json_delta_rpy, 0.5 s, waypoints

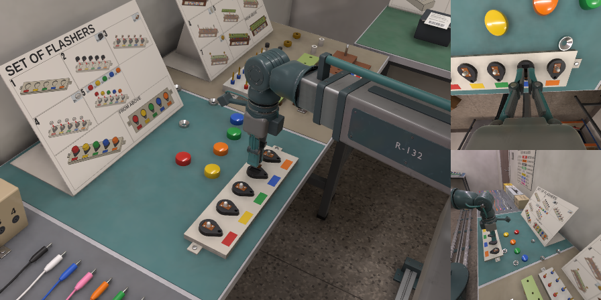R 542 -145 56, 0 0 -100, -2 -100 0, 6. Camera 213 649 771, 35 -69 -63, -86 -50 6

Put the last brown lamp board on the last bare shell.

{"arm": {"position": {"x": 0.0, "y": 0.0, "z": -15.0}, "rotation": {"roll": 0.0, "pitch": 0.0, "yaw": 0.5}, "grip": 0.00}}
